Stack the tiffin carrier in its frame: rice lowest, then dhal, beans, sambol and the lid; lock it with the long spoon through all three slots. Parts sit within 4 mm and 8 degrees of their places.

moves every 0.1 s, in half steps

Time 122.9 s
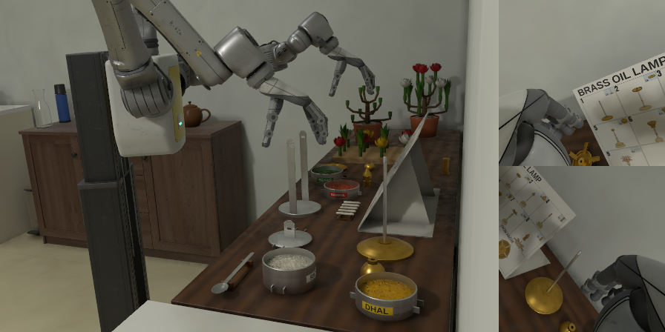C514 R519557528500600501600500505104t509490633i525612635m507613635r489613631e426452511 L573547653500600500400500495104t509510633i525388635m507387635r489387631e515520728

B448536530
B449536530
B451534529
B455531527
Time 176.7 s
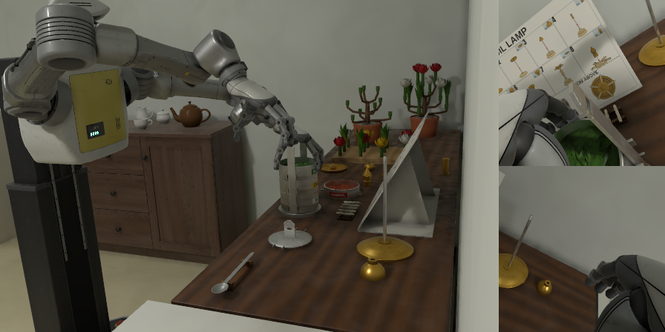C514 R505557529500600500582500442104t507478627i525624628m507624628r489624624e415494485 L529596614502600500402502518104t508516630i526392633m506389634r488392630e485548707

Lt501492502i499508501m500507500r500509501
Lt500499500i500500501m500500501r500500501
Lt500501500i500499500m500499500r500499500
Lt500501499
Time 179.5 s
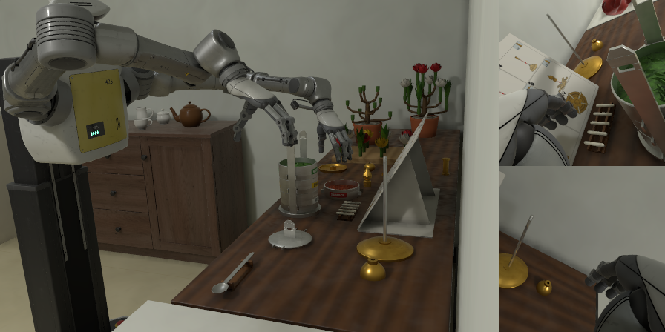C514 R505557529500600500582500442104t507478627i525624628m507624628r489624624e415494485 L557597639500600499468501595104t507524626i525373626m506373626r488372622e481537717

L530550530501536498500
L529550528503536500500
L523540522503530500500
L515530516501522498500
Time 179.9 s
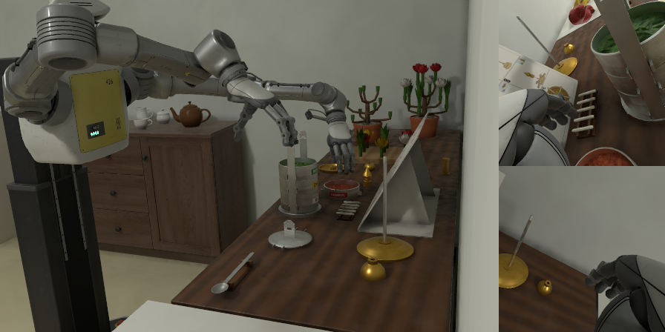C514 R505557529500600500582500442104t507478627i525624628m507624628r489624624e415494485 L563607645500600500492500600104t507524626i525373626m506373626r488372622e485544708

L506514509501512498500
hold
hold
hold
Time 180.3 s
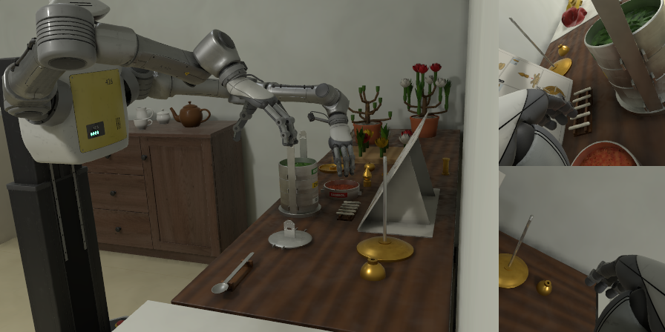C514 R505557529500600500582500442104t507478627i525624628m507624628r489624624e415494485 L563609646500600500496500600104t507524626i525373626m506373626r488372622e486546705

L498520499
L498544499e507520478
L498560499e506526472
L498560499
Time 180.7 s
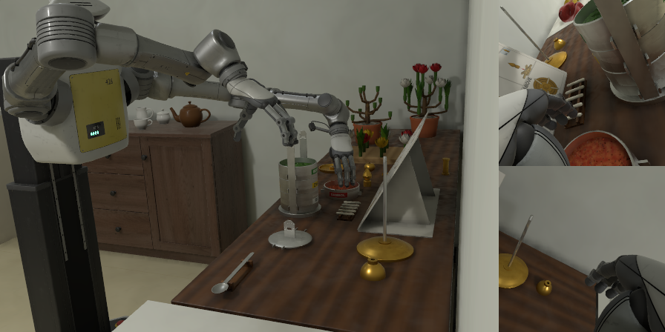C514 R505557529500600500582500442104t507478627i525624628m507624628r489624624e415494485 L564619646500600500496500600104t507524626i525373626m506373626r488372622e486549702

L496550499
L496534499
L496516499
L496504499
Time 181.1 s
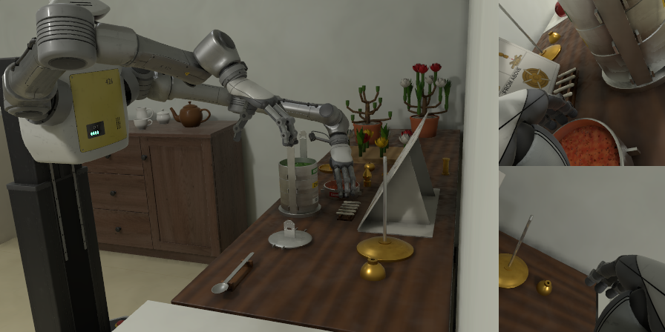C514 R505557529500600500582500442104t507478627i525624628m507624628r489624624e415494485 L564626646500600500496500600104t507524626i525373626m506373626r488372622e486554700

hold
hold
Lt500498502i501507505m500510506r500511506
Lt501488506i501518506m500513505r500518506
Lt502485506i500519506m500514505r500518505
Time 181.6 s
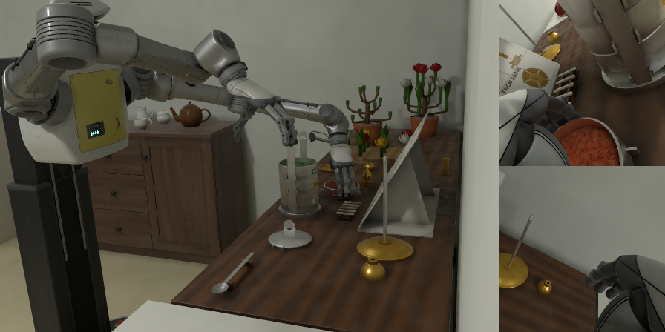C514 R505557529500600500582500442104t507478627i525624628m507624628r489624624e415494485 L564626646500600500495500600104t508519630i526386632m506383631r488386628e486554700

Lt502482505i499519505m500515504r500518503
Lt502485503i499517503m501514503r500517503
Li499519502m501516502r500518502
Lt502484504i499515502m501518501r501519501
Lm501519500r501519501
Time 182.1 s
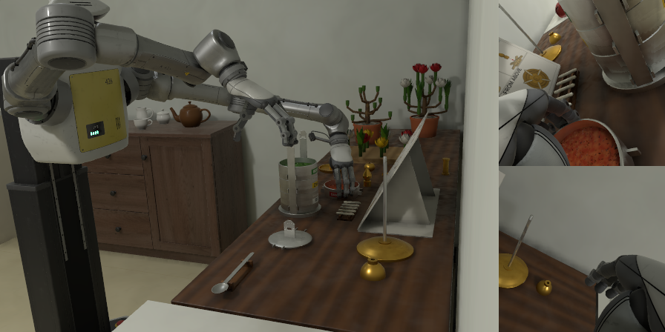C514 R505557529500600500582500442104t507478627i525624628m507624628r489624624e415494485 L564626645500600500495500600104t508517629i526393634m507391634r488394630e486554700

hold
Lr501518501
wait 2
L497468500
L498432499
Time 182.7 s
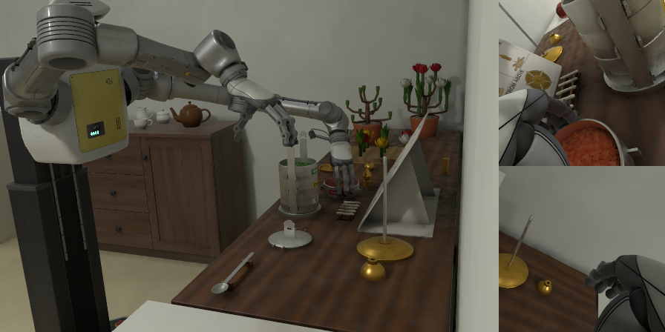C514 R505557529500600500582500442104t507478627i525624628m507624628r489624624e415494485 L564622646500600500495500600104t508518630i526393634m507391634r488393630e486553701

L498402496
L494390498e504444518
L494384495500496500500
L490386493500492500500
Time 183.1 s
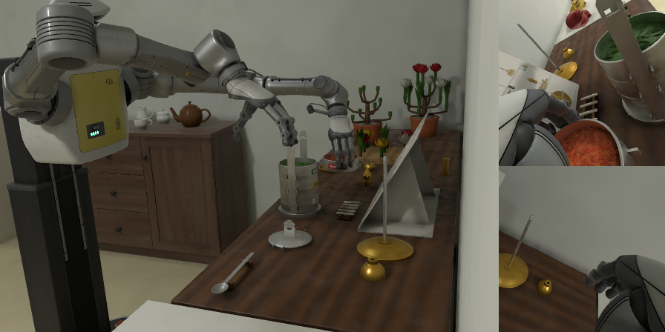C514 R505557529500600500582500442104t507478627i525624628m507624628r489624624e415494485 L563599645500600500493500600104t508518630i526393634m507390634r488393630e486541707

L487390488500486500500
L482392484500480500500
L478396479499472502500e488446526
L472404477499468502500
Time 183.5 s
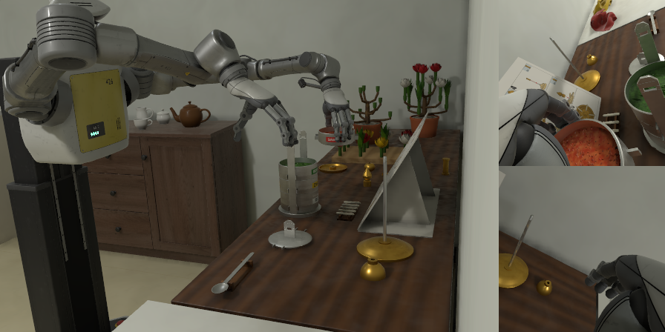C514 R505557529500600500582500442104t507478627i525624628m507624628r489624624e415494485 L560577642500600500476500597104t508518630i526393634m507390634r488393630e483530714

L470418473498464499500
L468432472498462499500
L468446472497464500500
L470454473497464500500
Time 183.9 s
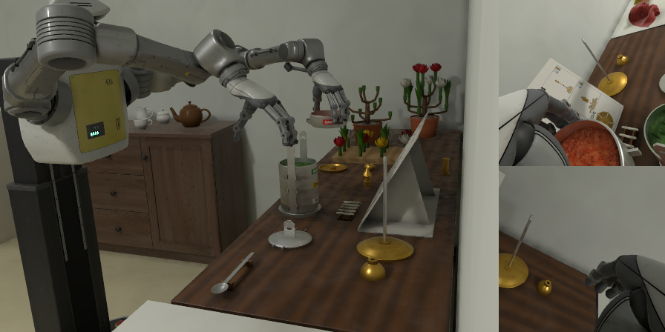C514 R505557529500600500582500442104t507478627i525624628m507624628r489624624e415494485 L553563636501600499450501587104t508518630i526393634m507390634r488393630e480521720

L468462472500464500500
L468466472500464500500
L470470470500462500500
L470474473500462500500
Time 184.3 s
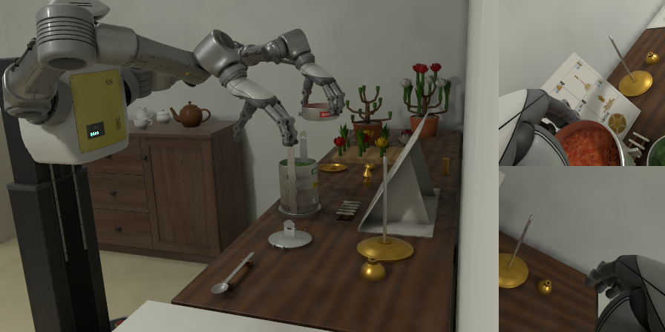C514 R505557529500600500582500442104t507478627i525624628m507624628r489624624e415494485 L547557630501600500428501569104t508518630i526393634m507390634r488393630e478517721

L470478473498464499500
L468482472498464499500
L468484472500464500500
L470486470500464500500
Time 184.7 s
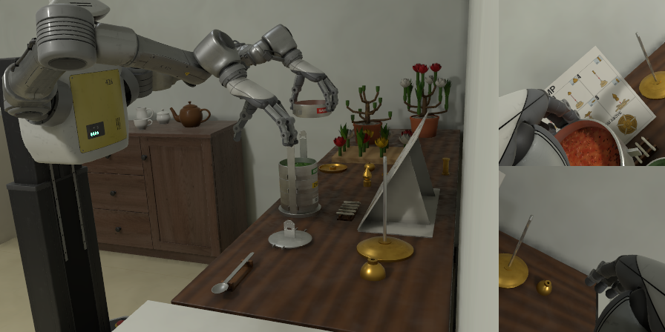C514 R505557529500600500582500442104t507478627i525624628m507624628r489624624e415494485 L541553624502600499412502547104t508518630i526393634m507391634r488393630e480517718

L470488470500462500500
L468490472500462500500e523494462
L470492473500464500500
L470498473500464500500
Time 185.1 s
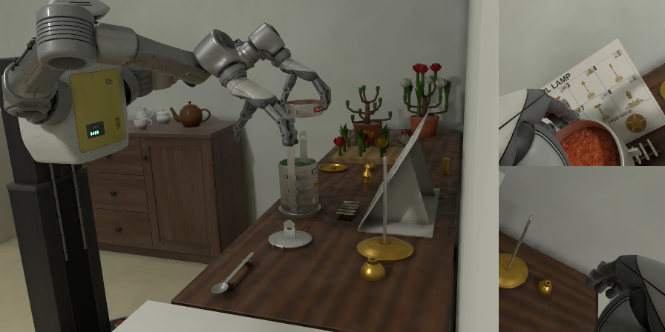C514 R505557529500600500582500442104t507478627i525624628m507624628r489624624e415494485 L535552619502600499402502519104t508518630i526393634m507391634r488393630e484516711

L470512473500464500500
L470526473503466500500
L478542479503474500500
L487548488500486500500
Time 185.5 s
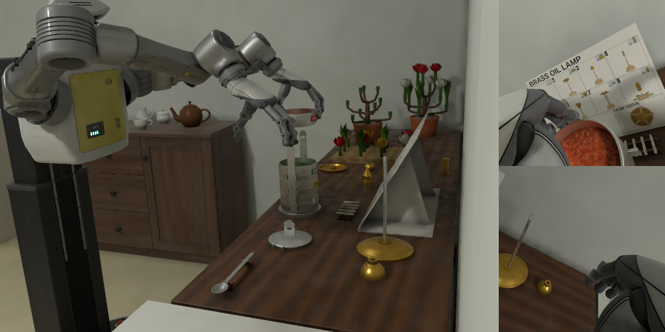C514 R505557529500600500582500442104t507478627i525624628m507624628r489624624e415494485 L530559613503600500400503497104t508518630i526393634m507391634r488393630e489519702

L492534497
hold
L497498500502500501500
hold
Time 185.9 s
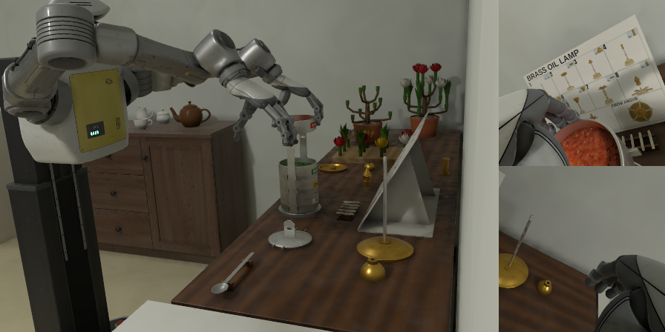C514 R505557529500600500582500442104t507478627i525624628m507624628r489624624e415494485 L530563614502600501400502496104t508518630i526393634m507391634r488393630e490522701

L497496498500500500500
L497498500
L496508502
L494516501
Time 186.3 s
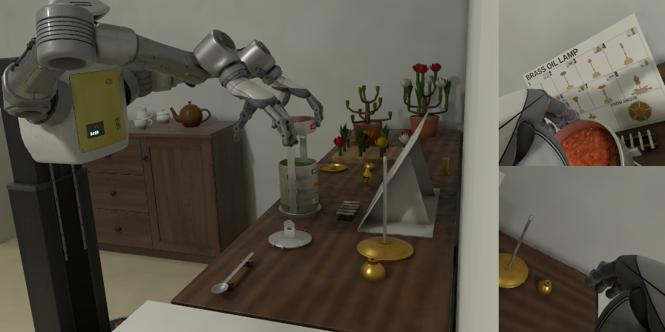C514 R505557529500600500582500442104t507478627i525624628m507624628r489624624e415494485 L530564613502600500400502496104t508518630i526393634m507391634r488393630e490522701

L494522501501502498500
L497522500
L497512500500500500500
hold
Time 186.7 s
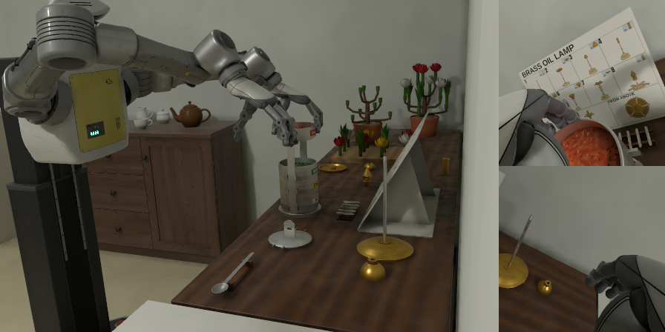C514 R505557529500600500582500442104t507478627i525624628m507624628r489624624e415494485 L530568614502600500400503497104t508518630i526393634m507391634r488393630e490525701

hold
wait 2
L499498502e502494501
hold
hold
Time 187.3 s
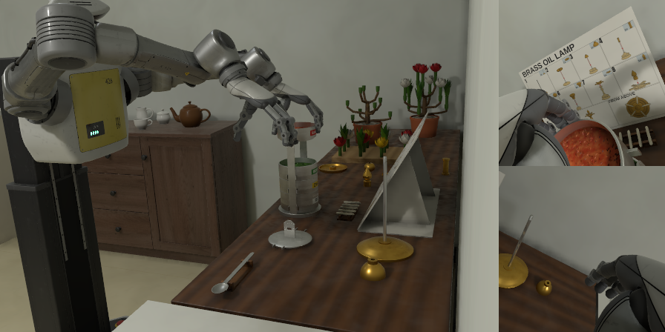C514 R505557529500600500582500442104t507478627i525624628m507624628r489624624e415494485 L530568614503600501400503497104t508518630i526393634m507391634r488393630e489524702

hold
L497512500
L497532500
L497546500
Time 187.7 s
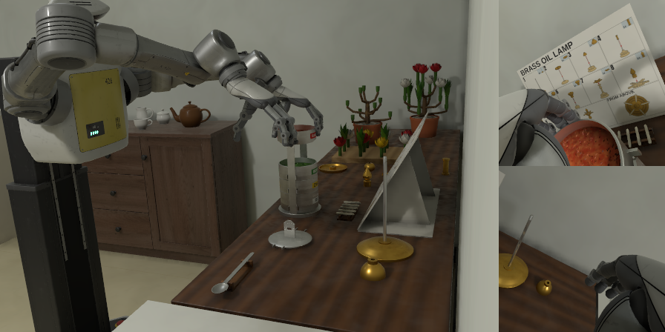C514 R505557529500600500582500442104t507478627i525624628m507624628r489624624e415494485 L530572614503600501400503497104t508518630i526393634m507391634r488393630e489526702

L497554500
L497554500
L497550500
L496538499
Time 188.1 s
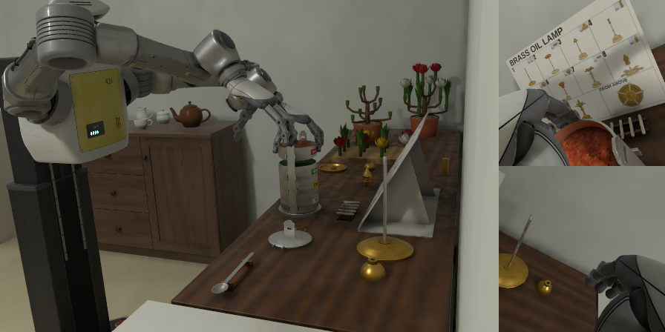C514 R505557529500600500582500442104t507478627i525624628m507624628r489624624e415494485 L530584614502600501400502497104t508518630i526393634m507391634r488393630e489533702

L497524500
L497512500
hold
hold
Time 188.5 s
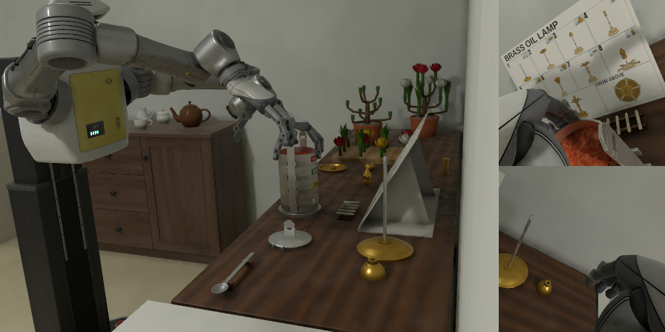C514 R505557529500600500582500442104t507478627i525624628m507624628r489624624e415494485 L530588614503600501400503497104t508518630i526393634m507390634r488393630e489536702

hold
Lt501492502i499507501m500509500r500509501
Lt500499500i500500501m500501500r500500501
Lt500501500i500499500m500499500r500499500
Lt500501499
Lt500501499i500500499m500499500r500500499
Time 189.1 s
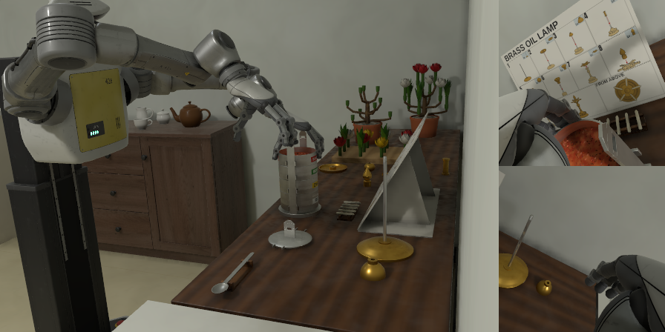C514 R505557529500600500582500442104t507478627i525624628m507624628r489624624e415494485 L530588614503600500400503497104t508520628i527391634m507388634r488391630e489536702

Li500499500r500499500
Lt500504497i500495500m500496500r500495500
Lt499506497i499492500m500490497r500491499
Lt499509497i499489496m500489495r501486495
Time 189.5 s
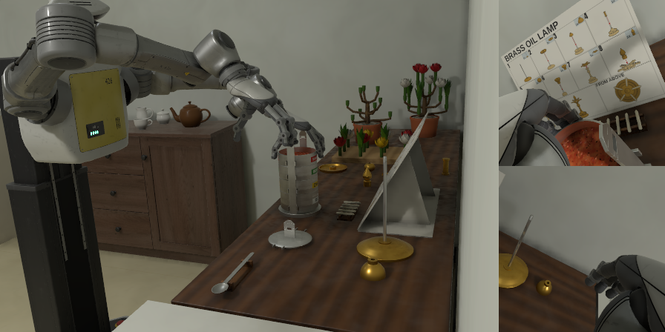C514 R505557529500600500582500442104t507478627i525624628m507624628r489624624e415494485 L530588614503600501400503497104t507523626i526383633m507381632r488384629e489536702

Lt499510494i499487492m499489493r501488494
Lt499509493i499487491m499491493r501490494
Lt500504495r500493495
Lt500500498i500497496
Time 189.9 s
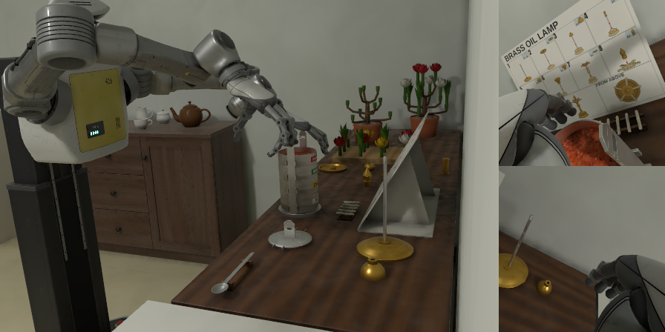C514 R505557529500600500582500442104t507478627i525624628m507624628r489624624e415494485 L530588614503600501400503497104t506534619i525369624m506371624r489371621e489536702

Lt500498500i500501499
Lt500498502
Lt500498503
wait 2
Lt500500501
Lt500499501
L497484500t500499502e504486495
L498456499t500499501
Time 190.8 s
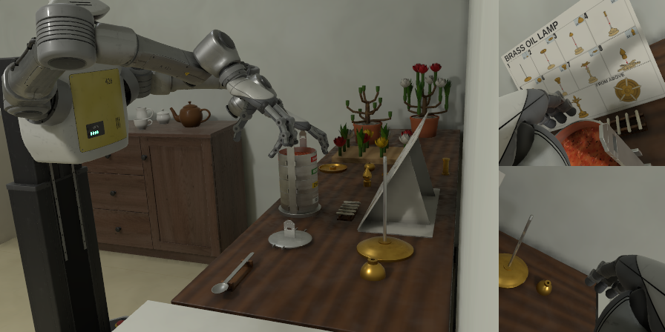C514 R505557529500600500582500442104t507478627i525624628m507624628r489624624e415494485 L530587614502600501400502497104t506530624i525371624m506370624r489370620e489535702

L498428499
L497410500t500500499
L497412500t500499500
L497428500
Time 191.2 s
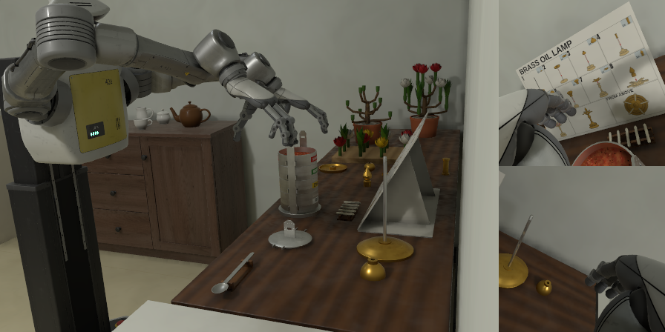C514 R505557529500600500582500442104t507478627i525624628m507624628r489624624e415494485 L530570614503600500400503497104t507526626i525371624m506370624r489370620e489526702

L498452499e502470494
L498478499
hold
hold
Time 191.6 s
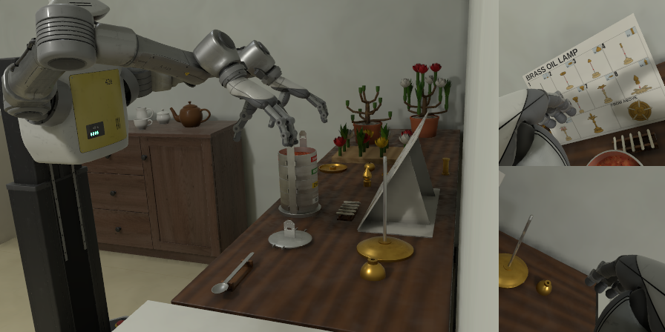C514 R505557529500600500582500442104t507478627i525624628m507624628r489624624e415494485 L530564614503600501400503497104t507526626i525371624m506370624r489370620e489521702

hold
R485494484500492500500 L494480488500494500500t501496501i500503502m500503503r500504503
R470492463500482500500 L491468471500486500500t501492503i500506505m500507505r500507505
R456490445500476500500 L486490448500476500500t501490505i500509507m500510507r500510507
